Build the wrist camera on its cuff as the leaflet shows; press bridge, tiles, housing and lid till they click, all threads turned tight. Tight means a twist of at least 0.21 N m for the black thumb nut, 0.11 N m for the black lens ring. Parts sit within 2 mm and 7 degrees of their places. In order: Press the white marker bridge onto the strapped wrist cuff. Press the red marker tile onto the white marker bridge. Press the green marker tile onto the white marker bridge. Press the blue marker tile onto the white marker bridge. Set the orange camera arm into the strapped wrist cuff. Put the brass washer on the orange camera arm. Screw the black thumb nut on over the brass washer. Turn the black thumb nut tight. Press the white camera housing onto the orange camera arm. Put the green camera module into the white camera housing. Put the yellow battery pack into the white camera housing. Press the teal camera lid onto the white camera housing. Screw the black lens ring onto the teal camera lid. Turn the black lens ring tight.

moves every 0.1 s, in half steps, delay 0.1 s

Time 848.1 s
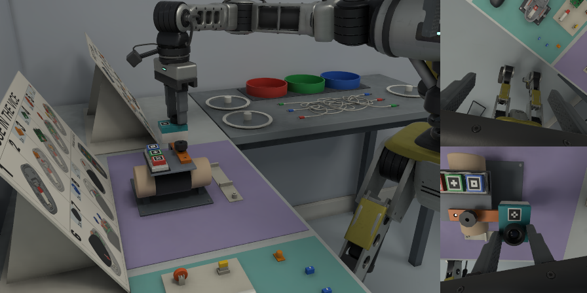C524 R478576463500600500445500584039e516527524 L574517361500600500433500574110e644474346

hold
hold
R500500500500510500496
R500502500500550500500
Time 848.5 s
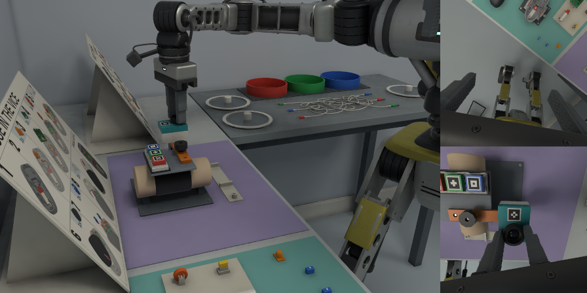C524 R478575463500600500445500584030e516527525 L574517361500600500433500574110e644474346

R500502500500594500500
R500502500500616500500
R500502500500622500500
R500502500500622500500e498496499
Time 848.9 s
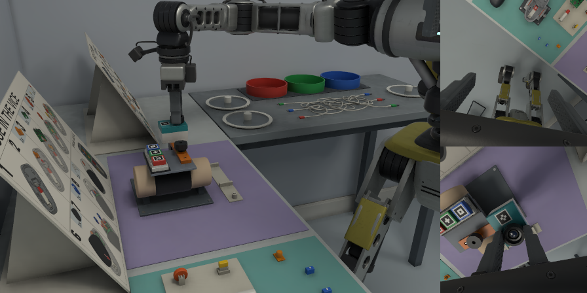C524 R478576463500600500522500598030e516527524 L574517361500600500433500574110e644474346

R500502500500622500500
R500502500500622500500
R500502500500622500500
R500504500500622500500
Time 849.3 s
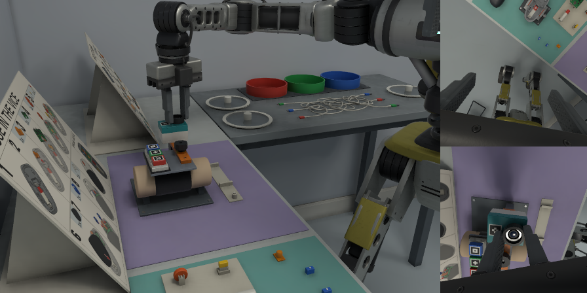C524 R478576463500600500590500544030e515527524 L574517361500600500433500574110e644474346

R500504500500622500500
R500504500500622500500
R500504500500620500500
R500504500500620500500e499496502
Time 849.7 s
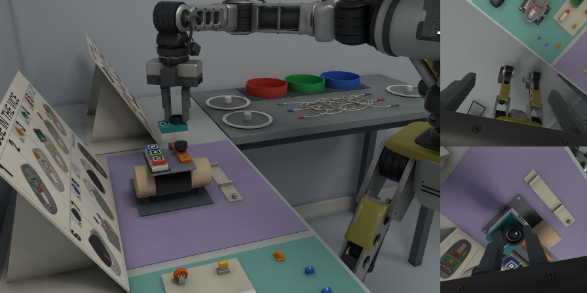C524 R478576463500600500590500457030e515527524 L574517361500600500433500574110e644474346

R500504500500622500500
R500504500500622500500
R500504500500622500500
R500504500500622500500
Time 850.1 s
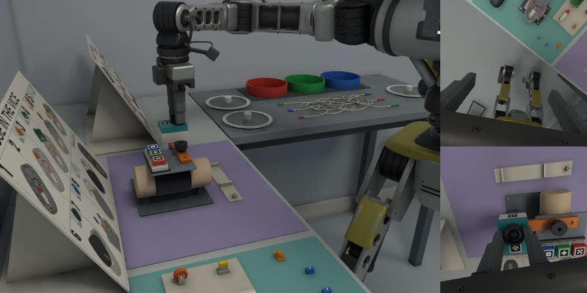C524 R478576463500600500523500403030e515527524 L574517361500600500433500574110e644474346

R500504500500622500500
R500504500500622500500
R500504500500618500500
R500504500500602500500
